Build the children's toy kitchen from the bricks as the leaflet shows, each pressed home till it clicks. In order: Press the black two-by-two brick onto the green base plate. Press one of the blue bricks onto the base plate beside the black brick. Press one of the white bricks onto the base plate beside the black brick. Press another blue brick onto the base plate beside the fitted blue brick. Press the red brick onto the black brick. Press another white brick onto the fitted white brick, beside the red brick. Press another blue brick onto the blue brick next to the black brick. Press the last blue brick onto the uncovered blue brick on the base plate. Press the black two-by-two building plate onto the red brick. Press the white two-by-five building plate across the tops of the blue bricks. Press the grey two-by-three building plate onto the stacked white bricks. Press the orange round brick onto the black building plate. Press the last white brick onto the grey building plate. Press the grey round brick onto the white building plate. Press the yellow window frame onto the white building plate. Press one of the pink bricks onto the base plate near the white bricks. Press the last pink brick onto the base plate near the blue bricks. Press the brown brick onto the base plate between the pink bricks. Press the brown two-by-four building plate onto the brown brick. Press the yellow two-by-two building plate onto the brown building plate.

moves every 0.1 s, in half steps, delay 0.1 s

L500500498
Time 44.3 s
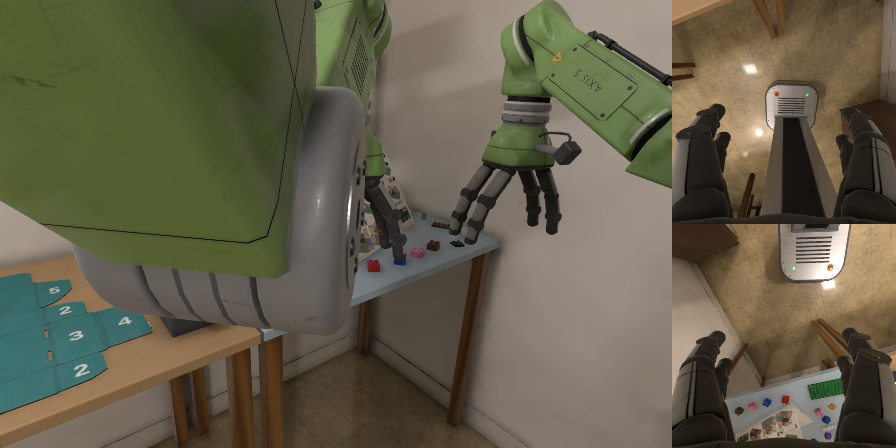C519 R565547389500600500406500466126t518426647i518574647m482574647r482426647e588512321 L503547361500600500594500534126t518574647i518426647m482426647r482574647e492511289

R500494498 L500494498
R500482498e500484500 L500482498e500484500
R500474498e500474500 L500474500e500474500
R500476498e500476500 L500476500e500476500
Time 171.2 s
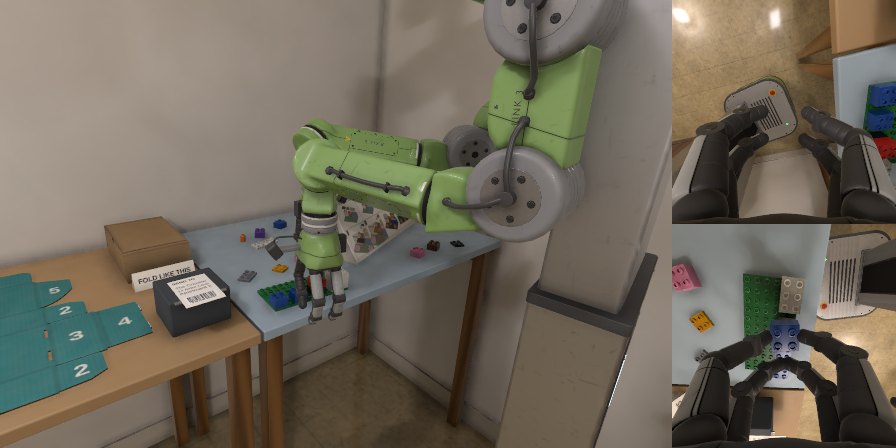C519 R490591452501600501566500425025t518481646i518522645m482505646r482495646e566529450 L495594405500600500460500592036t519526647i518474646m482474646r482526647e552524353

R460536468499512502500
R479544484499506502500
R496538495
R502526501498502503500
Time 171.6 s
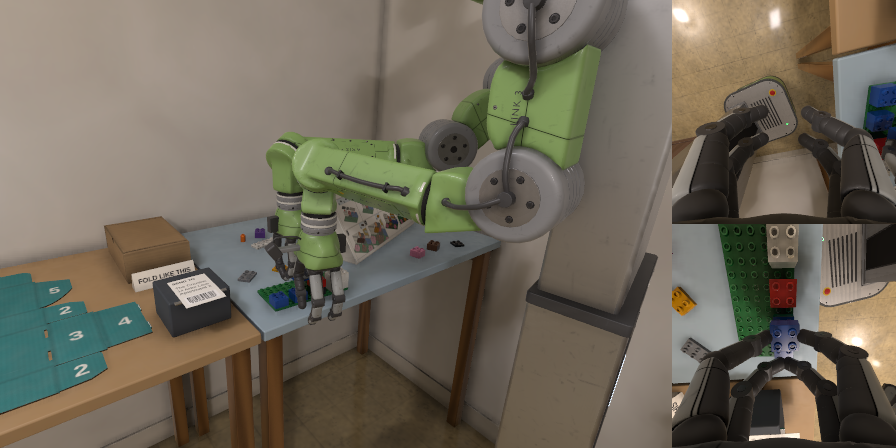C519 R479599444501600501557500418025t518481646i518522645m482505646r482495646e555527447 L495594405500600500460500592036t519526647i518474646m482474646r482526647e552524353

R503512502
R502504501
hold
hold
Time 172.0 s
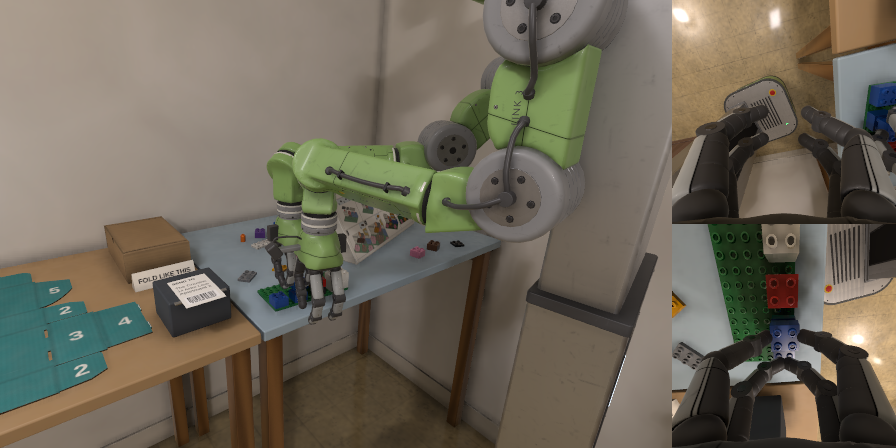C519 R479602445500600500557500418025t518481646i518522645m482505646r482495646e556527447 L495594405500600500460500592036t519526647i518474646m482474646r482526647e552524353

hold
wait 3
R502502501
R502504501
R502504501
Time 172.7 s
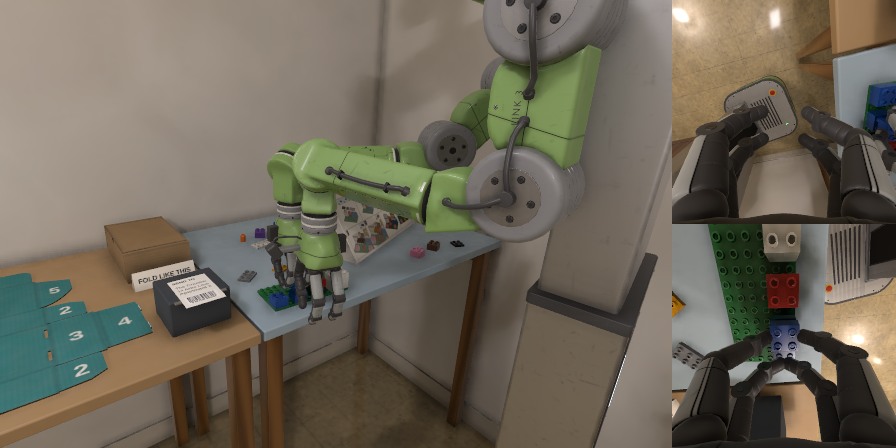C519 R479602445500600500557500418025t518481646i518522645m482505646r482495646e556527448 L495594405500600500460500592036t519526647i518474646m482474646r482526647e552524353

R500504500
R501504503
R501502503500500500500
R502500501t500526488i500461479
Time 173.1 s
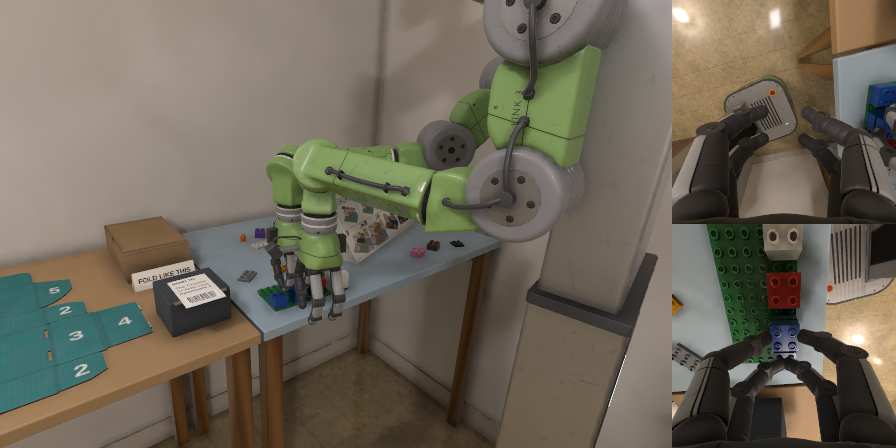C519 R479603445500600500557500418025t518481646i518522645m482505646r482495646e555527448 L495594405500600500460500592036t519526647i518474646m482474646r482526647e552524353

R502500497
hold
R505502498
hold
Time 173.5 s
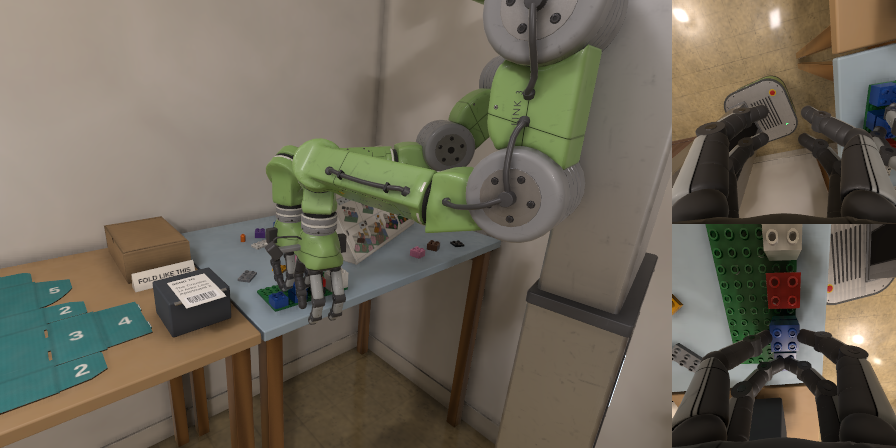C519 R479603445500600500557500418025t518481646i518522645m482505646r482495646e555527447 L495594405500600500460500592036t519526647i518474646m482474646r482526647e552524353

R503502502
R503508502
R502512501
R503518499
